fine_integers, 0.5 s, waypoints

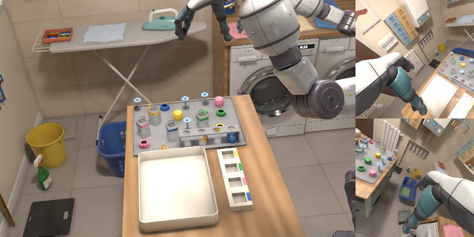R 710 -492 294, 1 0 -100, 98 22 1, 119, tips 21 -14 152, 30 130 154, 6 130 154. L 734 457 710, 0 0 -100, -100 0 0, 119, tips 21 14 152, 30 -130 154, 6 -130 154. Base. Camera 436 1588 1268, 27 -75 -60, -95 -30 -6
70952,-49213,29419,19603,24505,77,11900,2142,-1361,15191,2990,12968,15357,578,13034,15448,73391,45733,70981,-22184,22213,-13,11900,2137,1351,15194,2994,-12958,15361,579,-13009,15449,0,0,0

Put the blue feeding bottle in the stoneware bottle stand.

70939,-49217,29373,19615,24504,71,11900,2126,-1344,15195,2996,12954,15362,572,13021,15453,73401,45732,70951,-22186,22215,-11,11900,2137,1351,15194,2994,-12958,15361,579,-13009,15449,516,196,252
